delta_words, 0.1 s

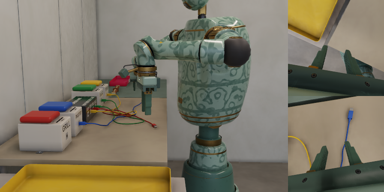R -37 346 2131, -3 87 50, 100 0 6, 42. L 7 259 1133, -1 100 0, -20 0 98, 42. Base. Camera 443, 0 18 98, 100 0 0

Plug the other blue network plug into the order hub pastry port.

R right 22 down 10 away 39 cw 9 L right 0 B500500500
